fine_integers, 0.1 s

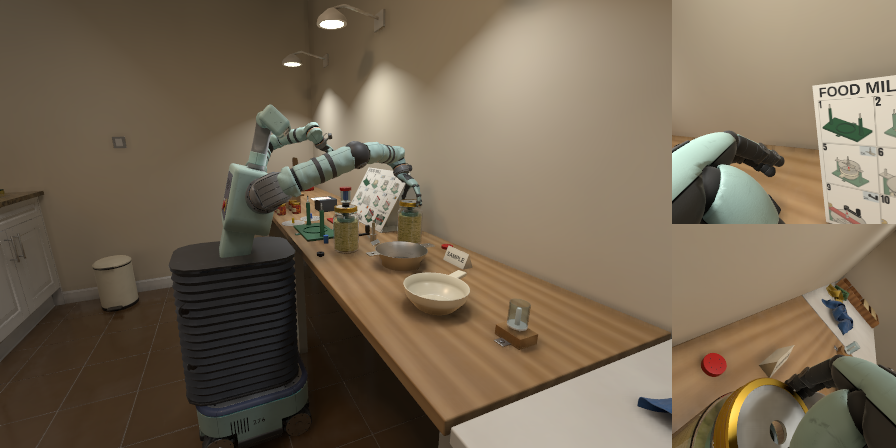R 666 -204 973, 1 0 -100, 8 -100 0, 81, tips 11 -13 102, 18 90 104, 3 88 105. L 538 314 1101, 26 -22 -94, -66 -75 0, 81, tips 13 10 103, 18 -89 104, 3 -90 105. Base. Camera -62 -1257 1210, 35 90 -25, 93 -36 -2
66564,-20369,97325,31385,1273,91,8060,1074,-1267,10220,1751,8975,10397,287,8780,10519,53781,31375,110118,27914,-10450,4998,8060,1271,1033,10331,1781,-8910,10423,343,-8961,10523,0,0,0

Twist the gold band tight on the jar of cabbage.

66689,-20340,97001,31382,1306,48,8060,1124,-1619,10069,1799,9277,10245,287,9187,10421,53840,31376,110102,27918,-10454,4993,8060,1268,1025,10334,1784,-8896,10429,342,-8945,10527,5,-2,0
